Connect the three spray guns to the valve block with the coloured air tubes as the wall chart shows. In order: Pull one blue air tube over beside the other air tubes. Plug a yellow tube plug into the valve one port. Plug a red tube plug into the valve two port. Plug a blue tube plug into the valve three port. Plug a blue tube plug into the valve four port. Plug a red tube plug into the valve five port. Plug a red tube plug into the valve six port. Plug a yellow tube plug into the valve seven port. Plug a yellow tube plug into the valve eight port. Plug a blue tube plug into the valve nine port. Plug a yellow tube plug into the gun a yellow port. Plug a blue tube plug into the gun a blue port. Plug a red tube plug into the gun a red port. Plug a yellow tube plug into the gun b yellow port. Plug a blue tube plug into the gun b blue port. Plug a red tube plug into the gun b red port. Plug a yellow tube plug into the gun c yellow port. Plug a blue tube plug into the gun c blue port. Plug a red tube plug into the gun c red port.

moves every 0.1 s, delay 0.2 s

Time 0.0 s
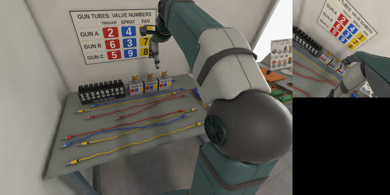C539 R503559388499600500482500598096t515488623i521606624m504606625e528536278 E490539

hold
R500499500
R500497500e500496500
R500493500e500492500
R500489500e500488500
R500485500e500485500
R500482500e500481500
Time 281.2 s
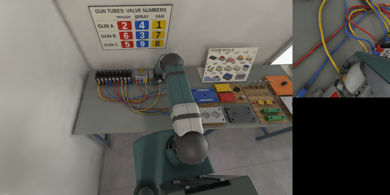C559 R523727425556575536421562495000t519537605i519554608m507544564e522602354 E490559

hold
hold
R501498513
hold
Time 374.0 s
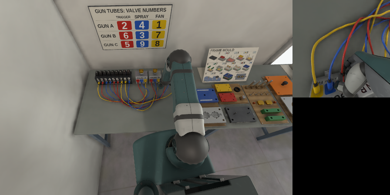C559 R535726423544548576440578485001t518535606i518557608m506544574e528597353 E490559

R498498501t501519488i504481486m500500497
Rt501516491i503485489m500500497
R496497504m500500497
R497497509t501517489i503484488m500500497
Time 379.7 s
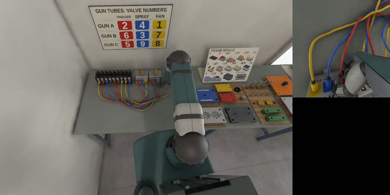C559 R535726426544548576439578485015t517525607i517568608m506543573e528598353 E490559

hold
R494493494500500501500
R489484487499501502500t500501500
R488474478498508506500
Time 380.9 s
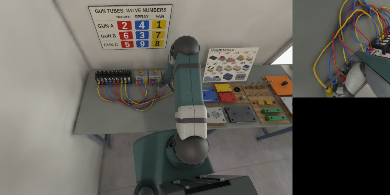C559 R538711405560568544420557520012t517528606i517566608m506545576e530575345 E490559

R519491478498527511500
R519491478498527511500
R519490478498528511500
R519490478498528510500
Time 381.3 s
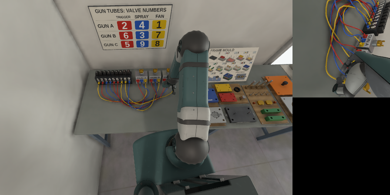C559 R546707394559578518426545549012t517528606i517566608m506544575e536568341 E490559

R518491477499527510500
R518492477499527510500
R518491478499528509500
R518491478499528509500
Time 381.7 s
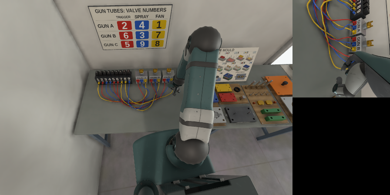C559 R552703384549587494445537575011t517528606i517566608m506544575e541563337 E490559

R518491478499528509500
R518492479500528509500
R518492479500528508500
R517492479500526508500
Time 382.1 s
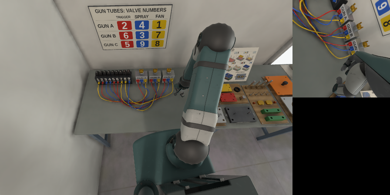C559 R559700374531592477474532591012t517528606i517566608m506544575e547558332 E490559

R515493480500525507500
R512494484500520506500
R509496488500514504500
R506498494500507502500
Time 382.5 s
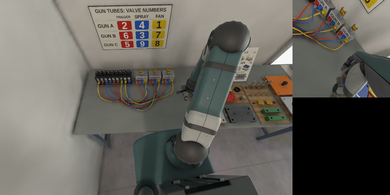C559 R564697366510595469506530595012t517528606i517566608m506544575e551555327 E490559

R503499498
hold
R500500500500500500500
R500500500
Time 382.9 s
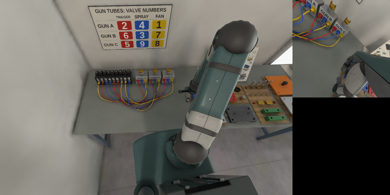C559 R565696364505595469514530594012t517528606i517566608m506544575e552554326 E490559

hold
hold
hold
hold
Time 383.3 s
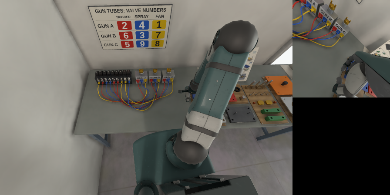C559 R565696364504595469515530594012t517528606i517566608m506544575e552554326 E490559

hold
hold
hold
hold
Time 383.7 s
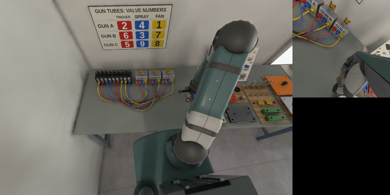C559 R566696364504595469514530594012t517528606i517566608m506544575e552554326 E490559

done
